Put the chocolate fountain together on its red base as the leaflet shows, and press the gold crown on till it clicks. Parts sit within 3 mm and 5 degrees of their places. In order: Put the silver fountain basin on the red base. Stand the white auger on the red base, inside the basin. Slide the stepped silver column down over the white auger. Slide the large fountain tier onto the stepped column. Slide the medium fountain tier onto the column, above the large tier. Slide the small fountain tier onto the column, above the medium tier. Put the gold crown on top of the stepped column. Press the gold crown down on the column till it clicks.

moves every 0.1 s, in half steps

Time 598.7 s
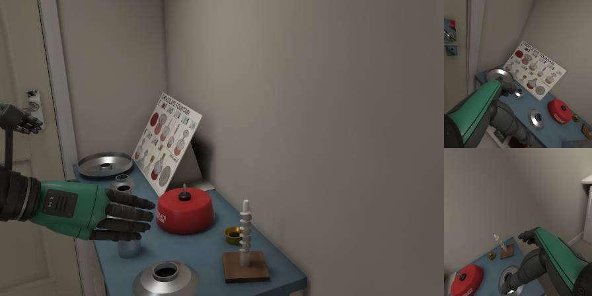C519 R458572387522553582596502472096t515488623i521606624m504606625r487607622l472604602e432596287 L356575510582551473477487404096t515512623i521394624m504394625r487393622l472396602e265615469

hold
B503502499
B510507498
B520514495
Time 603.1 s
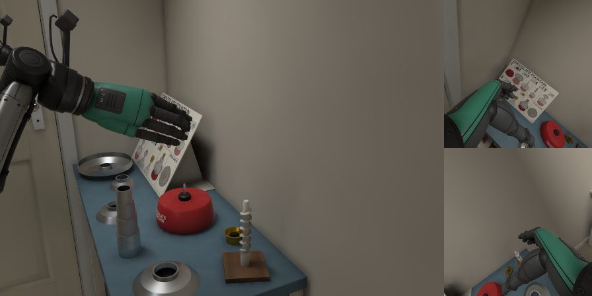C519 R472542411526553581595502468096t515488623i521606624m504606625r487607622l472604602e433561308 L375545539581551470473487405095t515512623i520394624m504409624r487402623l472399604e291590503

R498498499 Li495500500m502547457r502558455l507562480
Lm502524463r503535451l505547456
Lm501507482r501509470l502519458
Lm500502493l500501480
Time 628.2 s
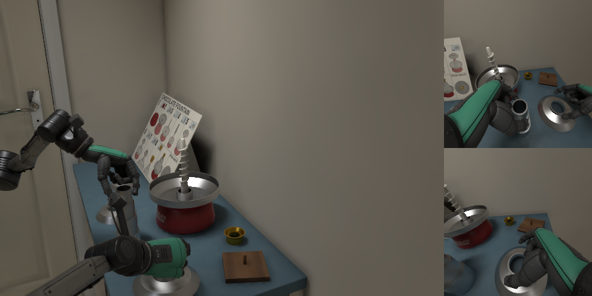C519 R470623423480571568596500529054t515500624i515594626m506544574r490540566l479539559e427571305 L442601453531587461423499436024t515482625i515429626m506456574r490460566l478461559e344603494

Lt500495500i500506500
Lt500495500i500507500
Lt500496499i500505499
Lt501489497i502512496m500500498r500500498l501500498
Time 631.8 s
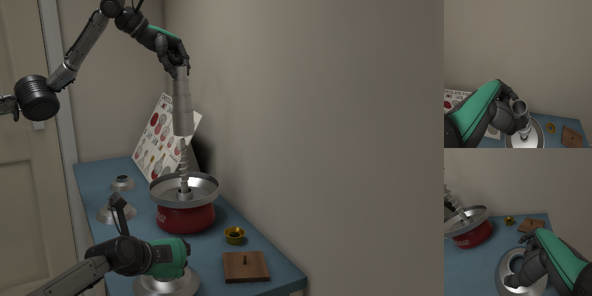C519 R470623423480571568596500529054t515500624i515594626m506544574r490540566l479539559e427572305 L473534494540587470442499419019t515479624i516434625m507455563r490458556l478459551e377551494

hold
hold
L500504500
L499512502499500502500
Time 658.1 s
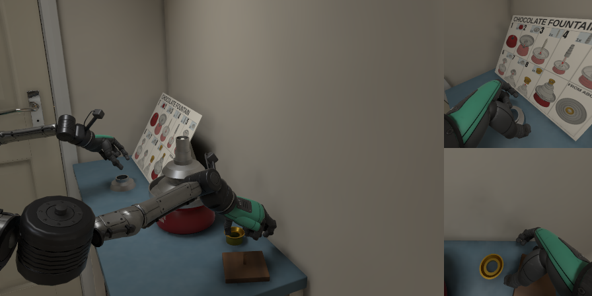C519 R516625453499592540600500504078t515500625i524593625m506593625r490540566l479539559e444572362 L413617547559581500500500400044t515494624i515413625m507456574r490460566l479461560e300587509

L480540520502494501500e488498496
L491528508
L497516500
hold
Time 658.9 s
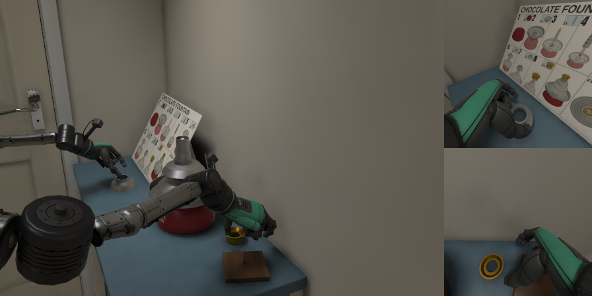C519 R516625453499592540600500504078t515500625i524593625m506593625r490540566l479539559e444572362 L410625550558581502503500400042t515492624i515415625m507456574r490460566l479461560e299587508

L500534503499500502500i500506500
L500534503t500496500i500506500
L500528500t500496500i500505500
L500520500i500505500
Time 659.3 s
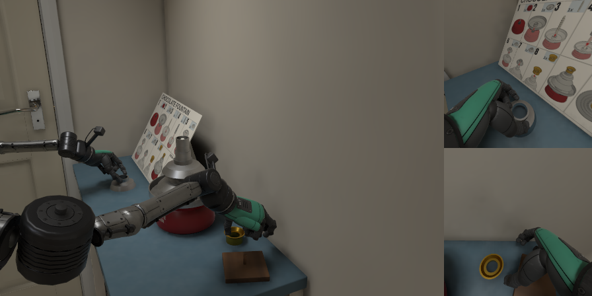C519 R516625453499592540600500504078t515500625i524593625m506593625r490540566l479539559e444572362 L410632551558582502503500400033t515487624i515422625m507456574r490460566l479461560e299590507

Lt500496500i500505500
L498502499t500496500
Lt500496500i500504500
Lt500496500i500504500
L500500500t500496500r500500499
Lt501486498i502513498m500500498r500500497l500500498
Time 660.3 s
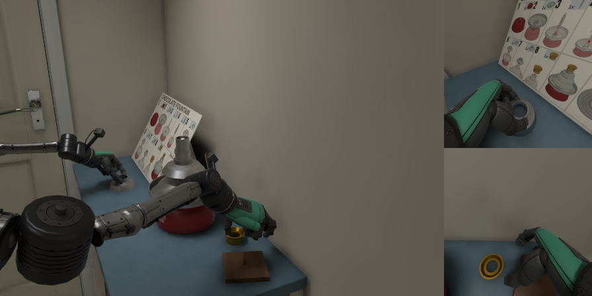C519 R516625453499592540600500504078t515500625i524593625m506593625r490540566l479539559e444572362 L410632550558582502503500400024t515481624i516428625m507456571r490460563l479460557e299591506

L501464498499502502500m500500497r500500497l500500498
L509434492500506500500m500500497r500500497l500500498
L520410483500510500500e509468522
L532398471500512500500m500500497r500499497l500499498e520474523
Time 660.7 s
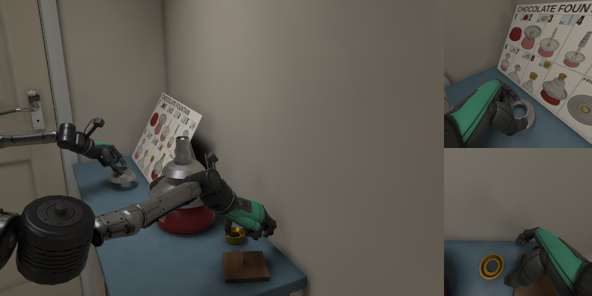C519 R516625453499592540600500504078t515500625i524593625m506593625r490540566l479539559e444572362 L412621549558582500500500400024t515481624i516428625m507456566r490460559l479460554e300587509

L540394463500512500500e536484519
L549402454500514500500
L554404451500516500500m500499498r500499499l500499498
L557410448500516500500
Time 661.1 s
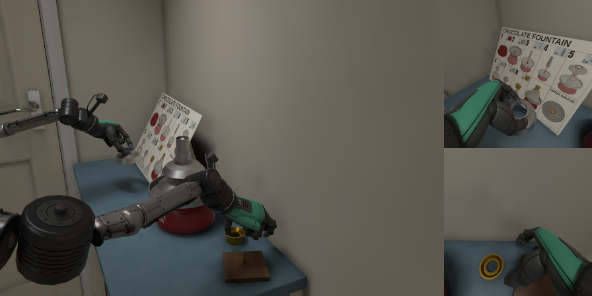C519 R516625453499592540600500504078t515500625i524593625m506593625r490540566l479539559e444572362 L420604542557582495492500400024t515481624i516428625m507456564r490459557l478459552e309585512

L562412444500518500500
L566416442500518500500t503474493r500498499
L567420440500518500500
L567424438501516498500
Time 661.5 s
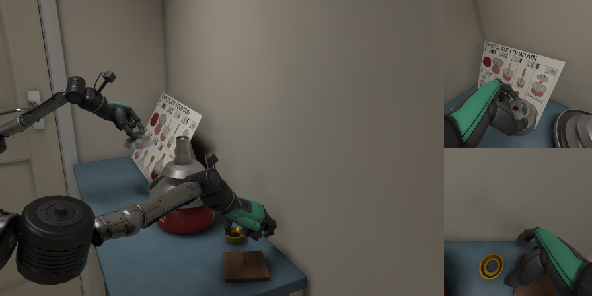C519 R516625453499592540600500504078t515500625i524593625m506593625r490540566l479539559e444572362 L435585529556582487478499402024t515481624i516428625m507455563r490457556l478458551e326585513

L568426436501516498500
L572430434500516500500
L575434434500518500500e592468484
L577440430501518498500e587464480
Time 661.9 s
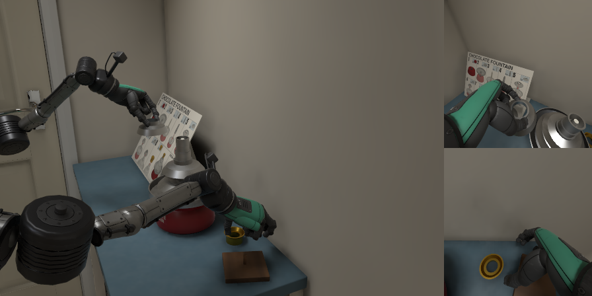C519 R516625453499592540600500504078t515500625i524593625m506593625r490540566l479539559e444572362 L449571515554582481467499406024t515481624i516428625m507455563r490457556l478458551e345581510

L578446429500516497500
L579458424498514499500
L582476424498512499500
L569504434501512498500
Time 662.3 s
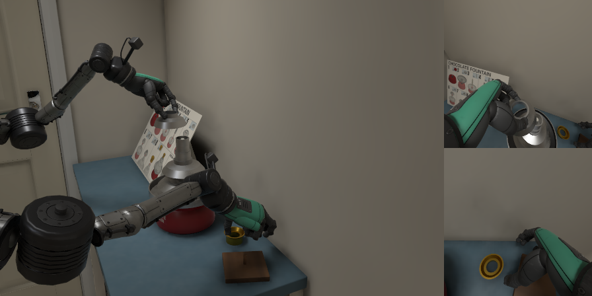C519 R516625453499592540600500504078t515500625i524593625m506593625r490540566l479539559e444572362 L463563502552582475458499409024t515481624i516428625m507455563r490457556l478458551e362574503

L550534453501510498500
L526550475
L512548491498502499500
L501532498t504474493
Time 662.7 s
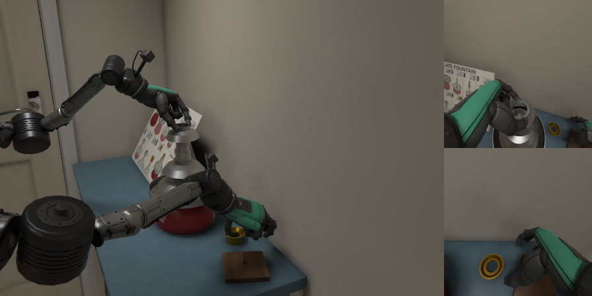C519 R516625453499592540600500504078t515500625i524593625m506593625r490540566l479539559e444572362 L473570494551582473453499412024t515481624i516428625m507455563r490457556l478458551e365577499

L499516502
L498504499
hold
hold
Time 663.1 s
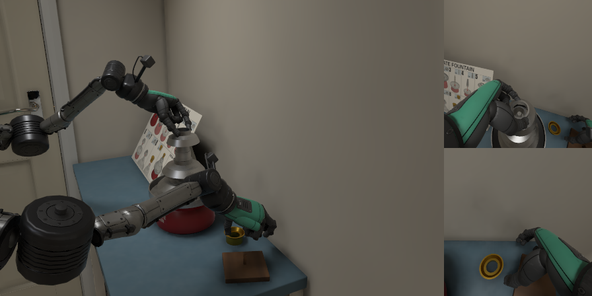C519 R516625453499592540600500504078t515500625i524593625m506593625r490540566l479539559e444572362 L473573494551582472453499412024t517481624i516428625m507455563r490457556l478458551e365579499

hold
L499502502502500501500
L499504502503500502500
L499506502
L499508502502500501500
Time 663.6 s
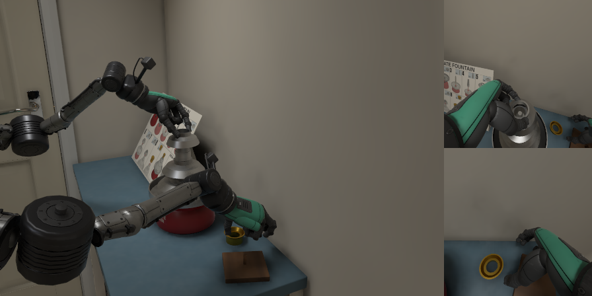C519 R516625453499592540600500504078t515500625i524593625m506593625r490540566l479539559e444572362 L472574494550583474453500412024t517481624i516428625m507455563r490457556l478458551e365579499

L499510502e495498506
L498510499
L498510499
L500512500
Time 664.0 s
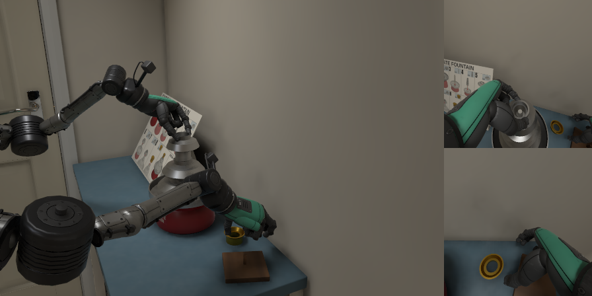C519 R516625453499592540600500504078t515500625i524593625m506593625r490540566l479539559e444572362 L472576494550583474453500412024t517481624i516428625m507455563r490457556l478458551e364579500

L499510502
L499510502
L500510500
L500510500
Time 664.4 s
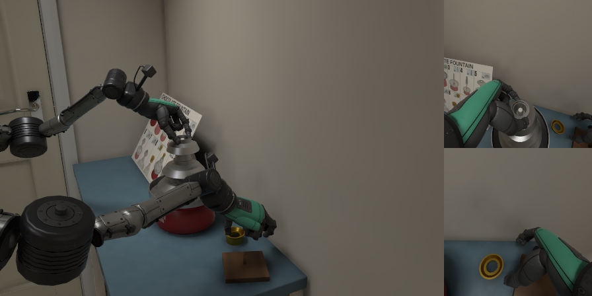C519 R516625453499592540600500504078t515500625i524593625m506593625r490540566l479539559e444572362 L472578494550583474453500412024t517481624i516428625m507455563r490457556l478458551e363580500

L498510499
L498512499
L500512500
L500510500t501474493
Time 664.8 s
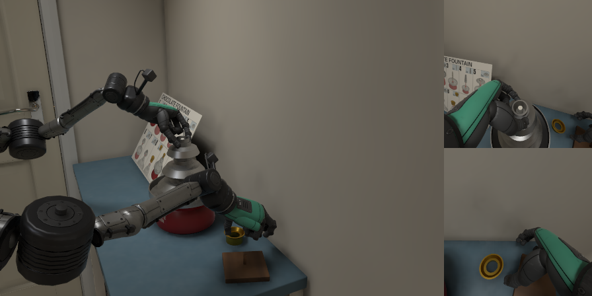C519 R516625453499592540600500504078t515500625i524593625m506593625r490540566l479539559e444572362 L472581494550583474453500412024t517481624i516428625m507455563r490457556l478458551e362581500

L500510500
L498510499
L500510500
L500510500
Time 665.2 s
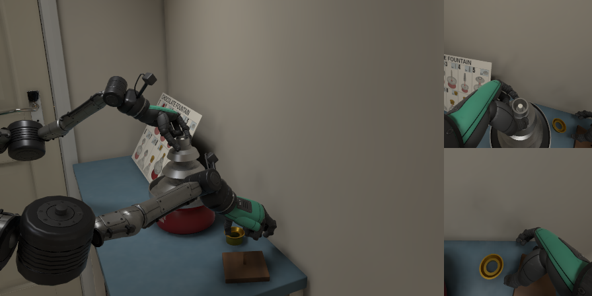C519 R516625453499592540600500504078t515500625i524593625m506593625r490540566l479539559e444572362 L472583494550583474453500412024t516481624i516428625m507455563r490457556l478458551e362582500

L500508500
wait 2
Lt501487497i501513497
Lt499500500i500501500
L497498500t500501500i500499500
L496498502t500501500i500499500
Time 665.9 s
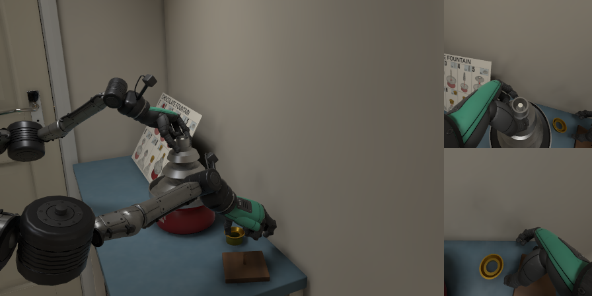C519 R516625453499592540600500504078t515500625i524593625m506593625r490540566l479539559e444572362 L472584494550583474453500412027t516483624i516427625m507455563r490457556l478458551e361583500

Lt500501500i500498500
L497500500t500502500i500498500
Lt499508500i500492500m500501504r500501504l500501503
Lt499508500i499491500m500501506
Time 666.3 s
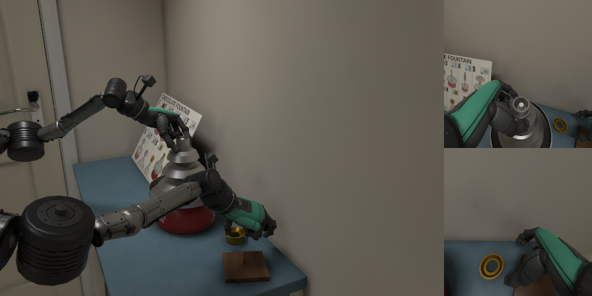C519 R516625453499592540600500504078t515500625i524593625m506593625r490540566l479539559e444572362 L472584494550583474453500412032t516486624i516423625m507455564r490458557l478459551e361583500

L500498500m500500506r500503504l501502506
Lt499502500m500500506r500501505l501501503
R498498503 L497496500m500500505r500501505
R488494519 L488486506t500499500i500499500m500501504r500500504l500500502
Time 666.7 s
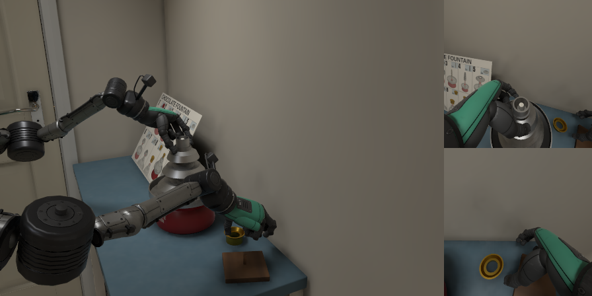C519 R516625453499592540600500504078t515500625i524593625m506593625r490540566l479539559e444572362 L472584494550583474453500412041t515492624i515416625m507456571r490460562l479460556e361583500

R478490536 L476474512t500499500
R468486553 L462464517
R466488559 L450462517r500500501l500500502
R472498547 L433478510
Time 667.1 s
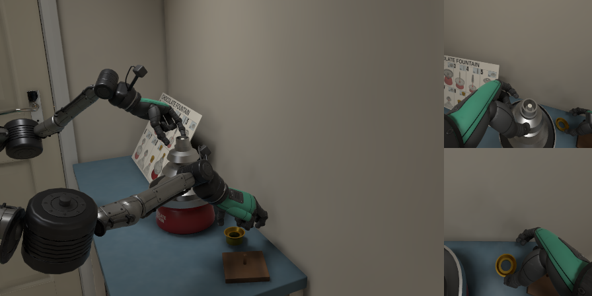C519 R511623462499592540600500504078t515500625i524593625m506593625r490540566l479539559e443572369 L465578497550583474453500412040t515491624i515415625m507457574r490460566l478460558e357582503

R484510528 L418500499
R493514510 L411520488e425520526
L415528484
L425530484
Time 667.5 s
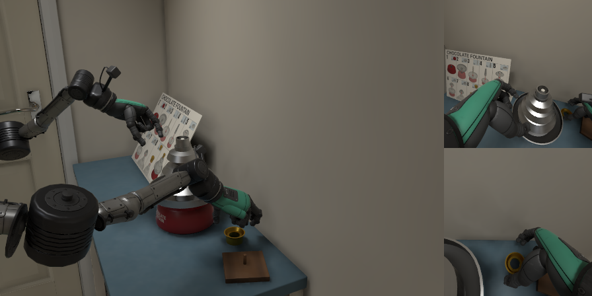C519 R509625466499592540600500504078t515500625i524593625m506593625r490540566l479539559e442572372 L451579496550582474454501411040t515491624i515415625m507457574r490460566l478460559e343586508

L438524486
L454518491500502503500
L468512496
L482506497
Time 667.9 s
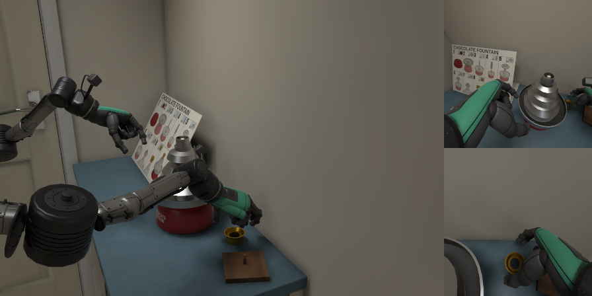C519 R509625466499592540600500504078t515500625i524593625m506593625r490540566l479539559e442572372 L439583494550583474453501412040t515491624i515415625m507457574r490460566l478460559e334588510

hold
hold
hold
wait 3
L502500501
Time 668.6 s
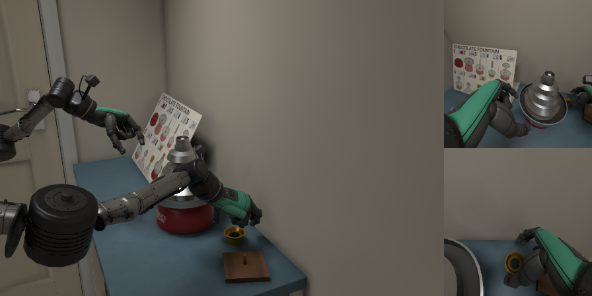C519 R509625466499592540600500504078t515500625i524593625m506593625r490540566l479539559e442572372 L438584494549583474453500412040t515491624i515415625m507457574r490460566l478460559e333588510

hold
hold
hold
R500510500497500500500t500502500i500497500m500497500
R500522500t500504500i500495500m500495500
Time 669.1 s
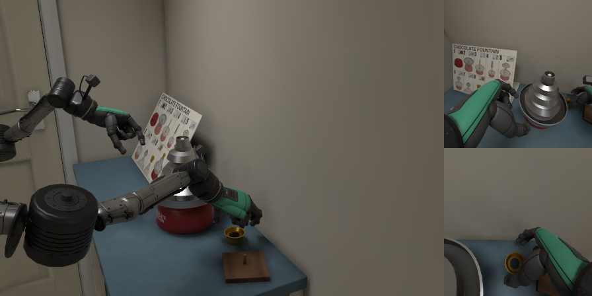C519 R509626466499592539600500504077t515501625i524592625m506593625r490540566l479539559e442572372 L438584494549583474453500412040t515491624i515415625m507457574r490460566l478460559e333588510

R500532500i500495500m500495500
R501536498499500502500t500504500i500495500m500495500
R501536498t500504500i500495500m500495500
R501532498t500504500i500495500m500495500
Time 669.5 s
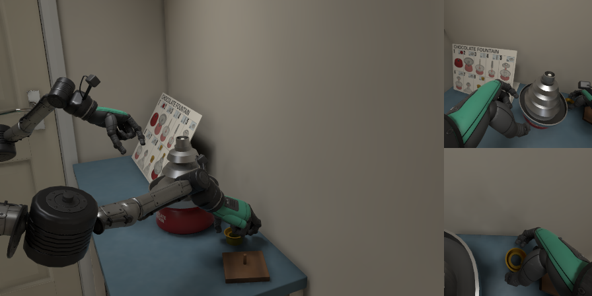C519 R509633466498592538600501504065t515506625i523585625m506586625r490540566l479539559e440575375 L438584494549583474453500412040t515491624i515415625m507457574r490460566l478460559e333588510

R500522500t500504500i500495500m500495500
R498514499t500504500i500495500m500495500
Rt500504500i500495500m500495500
Rt500504500i500495500m500495500
